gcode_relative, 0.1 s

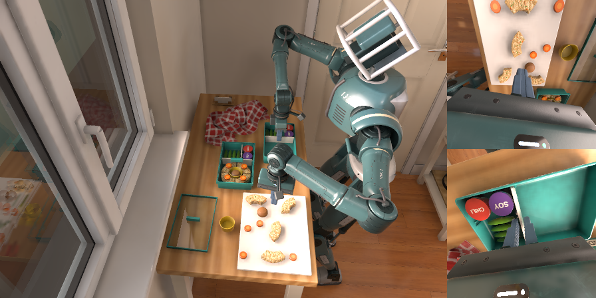R 334 -43 38, 0 0 -100, 0 100 0, 13. L 365 398 152, 1 0 -100, 98 -20 1, 0. Base. Camera 438 1136 1099, 9 -71 -70, -100 -10 -3

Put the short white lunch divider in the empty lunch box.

T1 G91 G1 X0.0 Y0.0 Z5.6
T2 G91 G1 X0.0 Y0.0 Z0.0 A0.0 B0.0 C0.0 S0.4
